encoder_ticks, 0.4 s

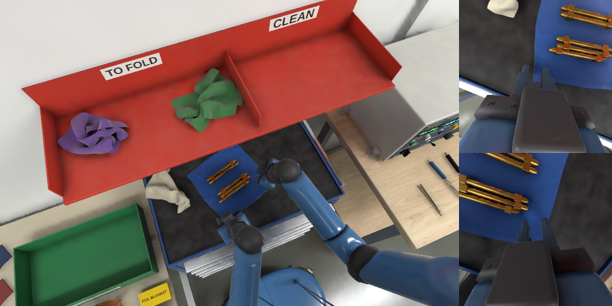R joints -17 8 98 0 -82 -28, 553 -69 41, 39 12 -91, 67 -71 19, 26. L joints -28 -10 115 -24 -79 43, 455 114 40, 54 15 -82, 27 -96 0, 26. Torso joints 841. Base. Camera 238 157 991, 42 -14 -90, -37 -93 -2
1853,2144,3162,2050,1111,1726,26,1728,1929,3353,1780,1149,2541,26,841,0,0,2048

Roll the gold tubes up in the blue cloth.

1871,2079,3217,2063,1169,1883,26,1711,1957,3326,1780,1130,2561,26,841,0,0,2048
